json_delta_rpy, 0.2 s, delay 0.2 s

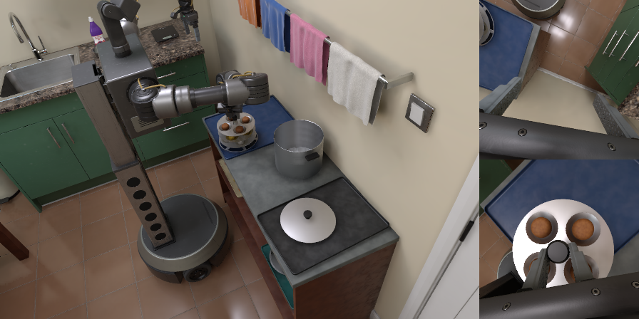R 435 -54 166, 22 36 -91, 85 -53 0, 31. L 413 372 420, 0 0 -100, -16 99 0, 110. Base. Camera 46 -1363 1184, 20 69 -69, 91 -39 -12

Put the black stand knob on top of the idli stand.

{"right": {"position": {"x": 0.3, "y": 0.6, "z": -4.5}, "grip": 0.00}}
